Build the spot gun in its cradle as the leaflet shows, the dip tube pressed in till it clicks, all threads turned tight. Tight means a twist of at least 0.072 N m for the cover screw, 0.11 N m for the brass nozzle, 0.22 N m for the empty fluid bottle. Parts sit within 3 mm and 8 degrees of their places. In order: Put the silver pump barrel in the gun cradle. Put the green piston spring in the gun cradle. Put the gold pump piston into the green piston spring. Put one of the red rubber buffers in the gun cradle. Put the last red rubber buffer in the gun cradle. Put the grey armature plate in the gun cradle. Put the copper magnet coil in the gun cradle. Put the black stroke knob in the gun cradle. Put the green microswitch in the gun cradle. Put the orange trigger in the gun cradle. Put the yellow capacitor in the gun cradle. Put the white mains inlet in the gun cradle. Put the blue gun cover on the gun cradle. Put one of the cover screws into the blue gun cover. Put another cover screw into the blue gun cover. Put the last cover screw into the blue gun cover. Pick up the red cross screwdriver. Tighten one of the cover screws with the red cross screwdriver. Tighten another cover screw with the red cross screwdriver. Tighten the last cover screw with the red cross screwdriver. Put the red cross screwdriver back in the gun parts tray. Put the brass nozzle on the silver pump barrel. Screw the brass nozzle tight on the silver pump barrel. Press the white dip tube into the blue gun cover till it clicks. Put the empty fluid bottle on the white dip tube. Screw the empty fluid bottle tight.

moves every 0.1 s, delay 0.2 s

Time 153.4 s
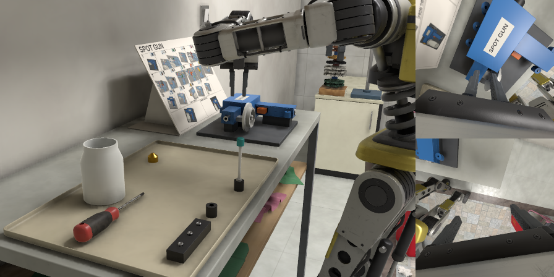C518 R608544615500600500497500600110e679500617 L522567566500600501600500494025e502522500

L490502442499466500500
L490503442499466500500
L490503442499466499500
L491503442500466499500
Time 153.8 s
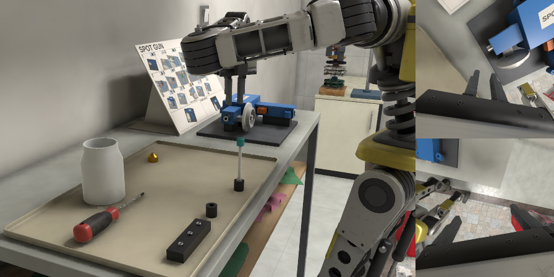C518 R608544615500600500497500600110e679500617 L517567540500600501590499544025e496523475

L490504442500466500500
L490504443499466500500
L490504443499467500500
L490505442499467500500
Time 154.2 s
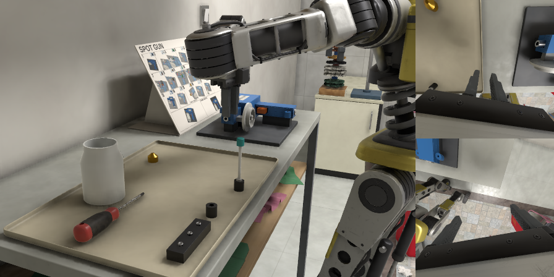C518 R608544615500600500497500600110e679500617 L512569515500600501556499583025e499520447

L490505442499467500500
L490505443500466500500
L490505443500466499500
L489506442499467499500e546467469
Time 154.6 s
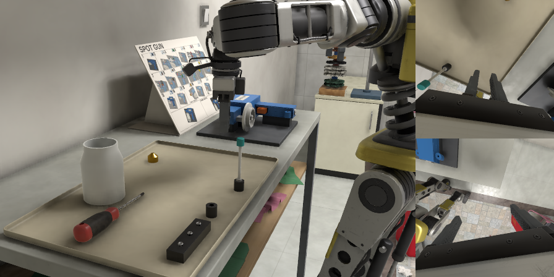C518 R608544615500600500497500600110e679500617 L508571489500600500508500600025e513508421

L489506442499467500500e545473476
L490507443500467500500
L490508443500467500500
L490508442499467500500
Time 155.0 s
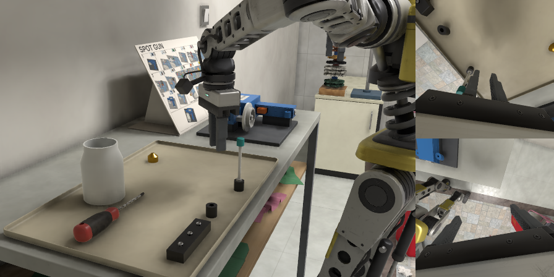C518 R608544615500600500497500600110e679500617 L503574464501600501457500590025e533493406

L490509442499466500500
L490511443499466500500e518495496
L490514444499467500500e512501496
L491516448500470500500
